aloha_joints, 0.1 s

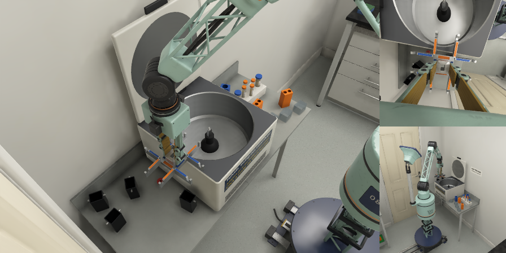R joints 52 39 99 1 41 -55, 521 -624 337, 1 -1 -100, -4 100 -1, 41. Torso joints 237. Base. Camera 875 -159 1167, -45 -46 -77, -66 74 -6
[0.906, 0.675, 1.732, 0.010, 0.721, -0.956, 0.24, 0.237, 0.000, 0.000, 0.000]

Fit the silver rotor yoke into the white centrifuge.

[0.967, 0.647, 1.788, 0.002, 0.711, -0.985, 0.18, 0.237, 0.000, 0.000, 0.000]
